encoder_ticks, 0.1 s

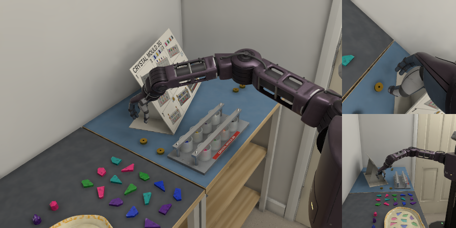R joints 103 36 -112 63 77 -57 55, 677 -257 117, 0 2 -100, 94 -33 0, 36, tips 13 15 105, 20 63 105, 5 64 106, -8 34 55, -18 33 50. Torso joints 614. Base. Camera 237 561 759, 30 -77 -57, -94 -33 -6
3220,2453,770,2769,2923,1403,2672,36,13,15,105,20,63,105,5,64,106,-8,34,55,-18,33,50,614,0,0,2048

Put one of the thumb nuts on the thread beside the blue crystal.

3180,2449,748,2768,2898,1450,2693,36,13,15,105,20,64,105,5,64,106,-9,34,55,-18,33,49,614,0,0,2048
